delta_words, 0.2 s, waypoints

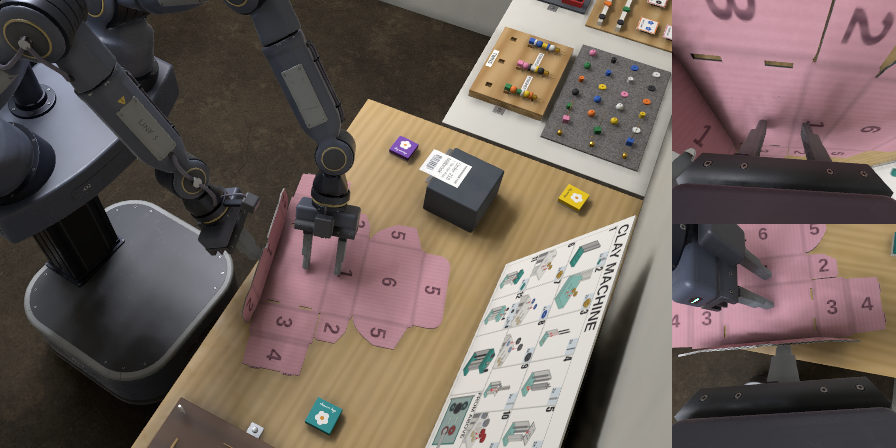R -148 1055 657, 43 90 -10, -22 0 -98, 0. L -24 1098 657, -11 86 -50, 98 0 -22, 49. Base. Camera 1896, 0 83 56, 100 0 0

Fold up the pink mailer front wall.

R left 6 up 14 near 1 tipaway 2 tipleft 9 L left 3 down 9 away 1 tipaway 1 open 1 B500500500
